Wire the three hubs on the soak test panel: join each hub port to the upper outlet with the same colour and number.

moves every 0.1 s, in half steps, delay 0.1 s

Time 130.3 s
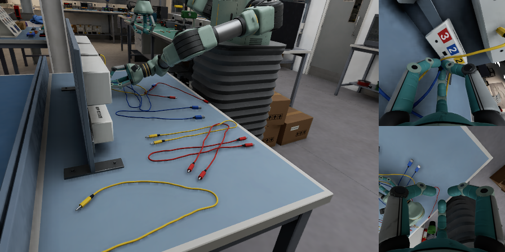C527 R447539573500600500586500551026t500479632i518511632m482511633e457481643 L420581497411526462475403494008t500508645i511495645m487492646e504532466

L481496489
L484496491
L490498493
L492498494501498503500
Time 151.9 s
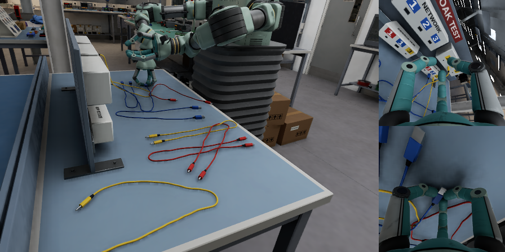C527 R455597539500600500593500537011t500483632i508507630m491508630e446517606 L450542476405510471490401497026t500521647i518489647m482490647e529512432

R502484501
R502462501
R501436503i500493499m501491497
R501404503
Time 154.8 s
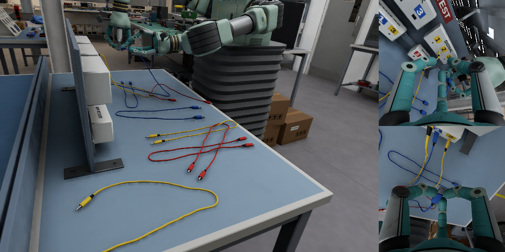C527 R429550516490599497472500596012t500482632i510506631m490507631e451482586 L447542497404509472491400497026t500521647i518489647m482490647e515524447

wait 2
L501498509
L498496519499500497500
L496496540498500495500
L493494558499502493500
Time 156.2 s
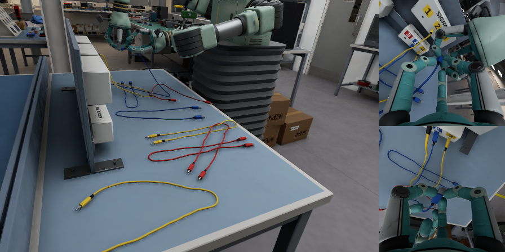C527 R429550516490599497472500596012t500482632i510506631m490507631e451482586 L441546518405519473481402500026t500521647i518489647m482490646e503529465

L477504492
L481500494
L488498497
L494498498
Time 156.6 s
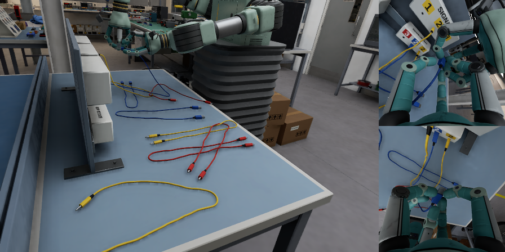C527 R429550516490599497472500596012t500482632i510506631m490507631e451481586 L436548517406520474480402500026t500521647i518489647m482489646e503526464

L498496499
hold
hold
hold
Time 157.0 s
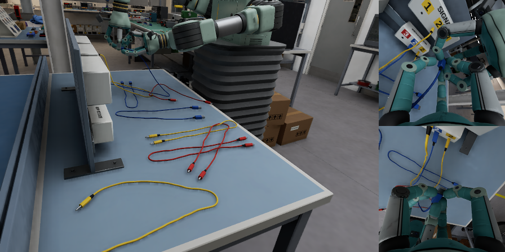C527 R429550516490599497472500596012t500482632i510506631m490507631e451481586 L435548516405520474480402500026t500521647i518489647m482489647e502525464

Lt500496500i496502500
Lt500495500i495503500
Lt500495500
Lt500495500i495503500
Lt500495500i495503500
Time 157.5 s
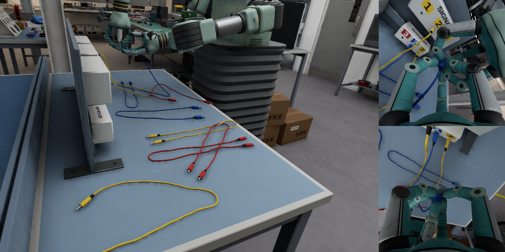C527 R429550516490599497472500596012t500482632i510506631m490507631e451481586 L435548516405520474480402500020t500516647i514492647m482489647e502525464

Lt500495500i499500500
Lt500495500i500500499
Lt500495500
Lt500498499i495503498m503502499
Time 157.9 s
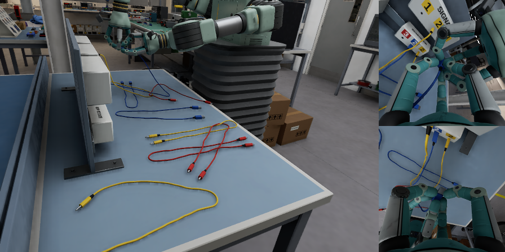C527 R429550516490599497472500596012t500482632i510506631m490507631e451481586 L435548516405520474480402500016t500511647i514492647m482489647e502525464

Lt500494496i488507494m510506495
Lt500491494i484509492m513509493
Li486508492m511508494
Lt500490495i485508492m509508495
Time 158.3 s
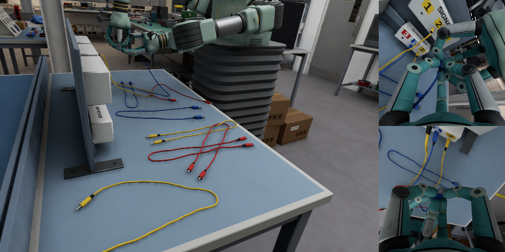C527 R429550516490599497472500596012t500482632i510506631m490507631e451482586 L435548516406520474480402500010t500509646i511494646m486490645e502525464

Lt500489494i484509490m511509494
Lt500488493i482509489m512510493
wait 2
Rt500506497i500497499m500497499
Rt500499500i499500500m500499500
Rt500498500i501501500m499501500
Rt500497500i503501500m497501500
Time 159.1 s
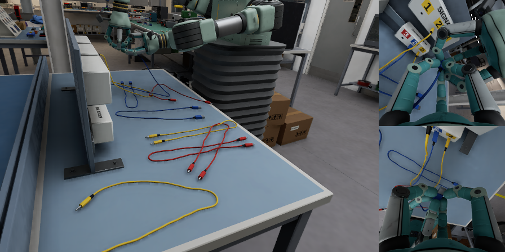C527 R429550516490599497472500596012t500482632i510507631m491508631e451481586 L435548516406520474480402500009t500508645i511494646m486490645e502525464

Rt500496499i505502500m495502500 Lt500491495i485509491m510508494
Lt500493496i488508493m507506496
Rt500499500m496501501
Rt500501500m496501501 Lm508506496
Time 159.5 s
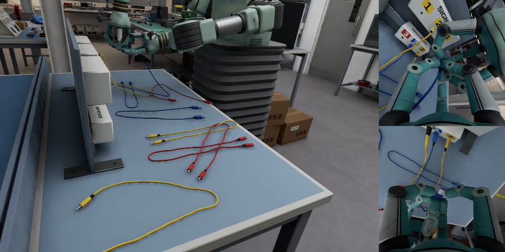C527 R429550516490599497472500596020t500477632i513508631m488510630e451481586 L435548516405520474480402500009t500508645i510493646m485491645e502525464

Rm495501502 Li489508493
Rt500501500 Lt500492496i488509493m509506496
R502496501 Lt500490495i486510491m511507494
R499494502m495501503 Lt500489494i484510490m512508493
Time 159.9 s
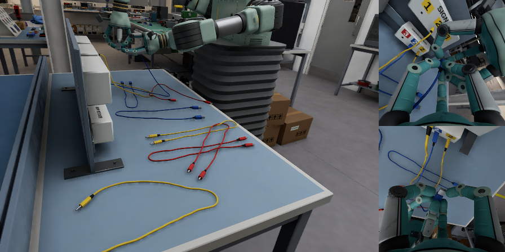C527 R429550516490599497472500596020t500478632i514509631m487510630e451481586 L435548516405520474480402500009t500508645i510494646m485491645e502525464

R492486503 Lt500488494m513509493
R487478505m495501503 Lt500490495i486509491m510507495
R483462519m496501502 Lt500493496i489508493m508505496
R484446541i502501500m498501500 Lm508504497
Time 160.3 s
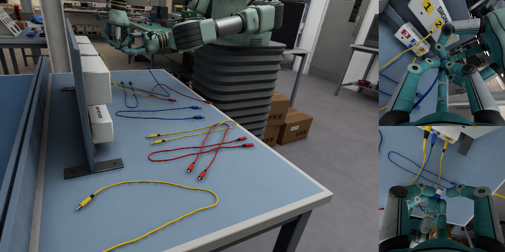C527 R427548517490599497472500596023t500478632i514509631m483511633e451481586 L435548516405519474480402500009t500508646i510494646m485492645e502525464

R491440566i503501501m500500499
R499444582i503501501
R504458578t500501501i502501501
R504470561 L504498502
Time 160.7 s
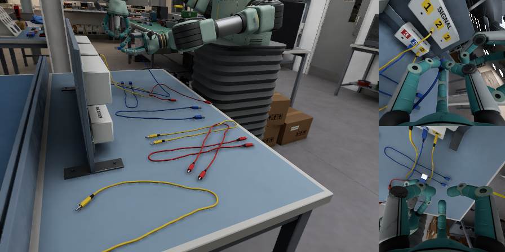C527 R425539528490599497472500596025t500478632i517510632m482511632e451475595 L435548516405520474480402500009t500509646i510494646m485492645e502525464

R505482535501500498500
hold
R504496502
hold
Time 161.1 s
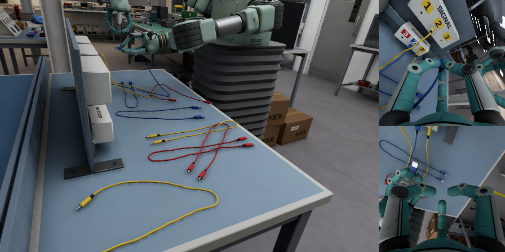C527 R425536534491600497472500596025t500479633i518510632m482511632e451472603 L435548516405520474480402500009t500509646i510494646m485492645e502525464

hold
Lt501492496i490509493
hold
hold
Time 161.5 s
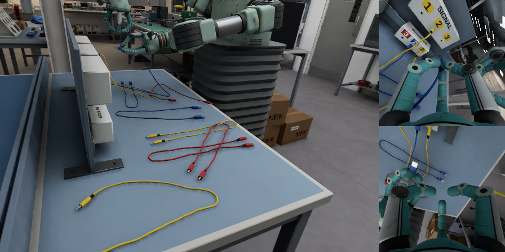C527 R425536534491600497472500596025t500479633i518510632m482511632e451472603 L435548516405520474480402500009t500509646i511495646m485492645e502525464

hold
hold
R503496497 L505496498
Li489506494
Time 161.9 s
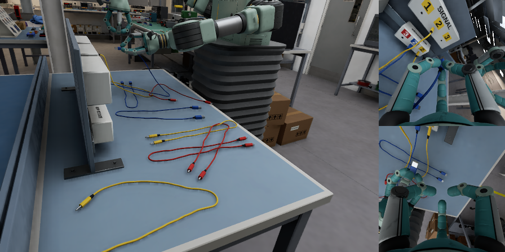C527 R425536534491600497472500596025t500479633i518510632m482511632e451472603 L435548516405520474480402500009t500509646i511496646m486492645e502525464

hold
L503498499
hold
hold
hold
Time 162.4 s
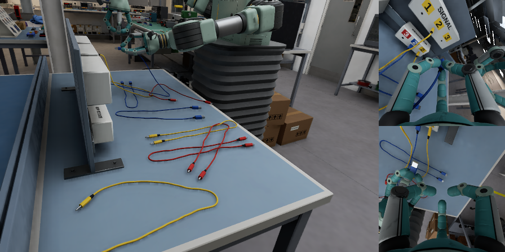C527 R425536534491600497472500596025t500479633i518510632m482511632e451472603 L435548516405520474480402500009t500509646i511496646m486491645e503525464

R512498514502486501500
R521500531503468499500 L505496498
R537502562505442498500 L511496479500498500500
R549504584509420495500 L520494454503496499500
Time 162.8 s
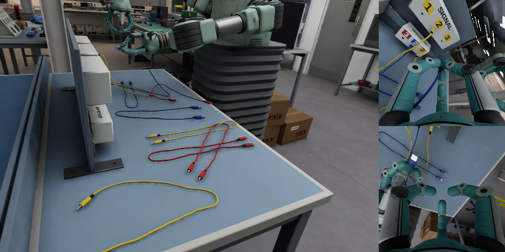C527 R427536537491600497462499592025t500479633i518510632m482511632e452472605 L435548516405520474480402500009t500509646i511496646m486491645e503525464

R559506600509406495500 L530492419503494499500e538480432
R563506601509400495500 L540490391505492498500t501491495i488505494m507506496e554466410
R563506601507400494500 L547490375505492498500
R561504596508402492500 L550492369505492498500
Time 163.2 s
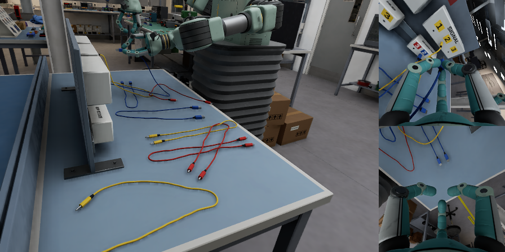C527 R437537554495600498418497558025t500479633i518510632m482511632e453471621 L440547501407521471479402497008t500508645i511495646m485492645e508522454

R554504586505412493500 L548492368505492498500
R545504574505426493500 L546492367505490498500e596460408
R532502553504446495500 L542492368505490498500t501492496m508504496e598454418
R523500534503466497500 L536496372505490498500e598458429
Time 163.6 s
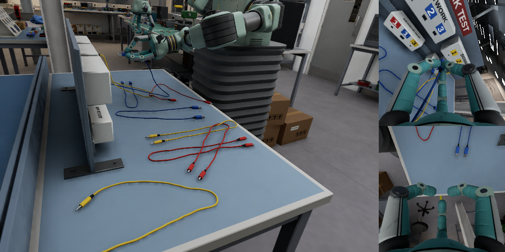C527 R446539569499600499400499509025t500479633i518510632m482511632e458472637 L448546478409523467478403493008t500508645i510495646m485493645e524516436

R513500516501482498500 L510508385505492498500e579468449
L485518404e549476471
R502498501 L461522433e517488490
L455522457e497496501
